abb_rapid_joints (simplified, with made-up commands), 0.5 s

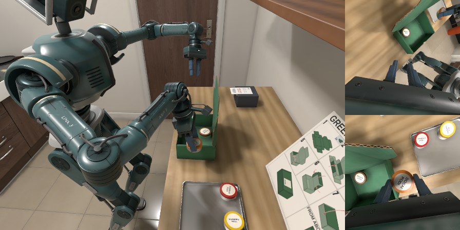R joints 71 36 -77 107 61 -91 70, 482 -125 919, 28 -2 -96, -3 -100 1, 57. L joints 85 67 -80 99 113 -80 -17, 456 267 1013, 2 -48 -88, -74 -59 31, 26. Torso joints 397. Base. Camera 522 -664 1417, -17 80 -57, 98 16 -6
T_ROB_R: MoveAbsJ [71.4,35.8,-77.2,107.5,60.7,-91.0,69.9], v10, fine, tool0;
T_ROB_R: g_MoveTo 56.6;
T_ROB_L: MoveAbsJ [85.1,67.3,-79.6,99.3,113.0,-79.7,-16.9], v10, fine, tool0;
T_ROB_L: g_MoveTo 26.2;
Set_torso [397.2];
Set_base [0.0,0.0,0.0];

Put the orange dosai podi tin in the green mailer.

T_ROB_R: MoveAbsJ [70.0,15.9,-81.2,90.3,55.4,-87.9,70.4], v300, fine, tool0;
T_ROB_R: g_MoveTo 51.2;
T_ROB_L: MoveAbsJ [85.1,67.3,-79.6,99.3,113.1,-79.8,-16.9], v10, fine, tool0;
Set_base [0.0,0.1,0.0];
